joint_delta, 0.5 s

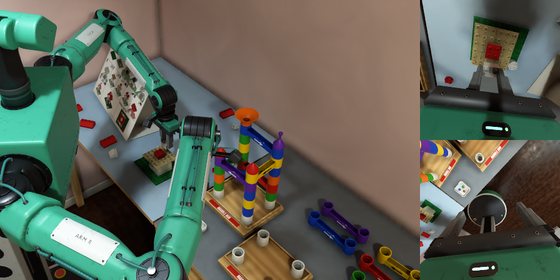R joints 96 39 -82 117 99 -98 79, 484 -130 368, 0 0 -100, 0 -100 0, 110. L joints 82 76 -110 128 71 -70 -89, 396 362 122, -1 0 -100, -58 82 0, 30. Torso joints 669. Base. Camera 436 -921 1234, 7 75 -65, 100 -8 2

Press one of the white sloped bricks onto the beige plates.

L490495495498486510493489 B500500500
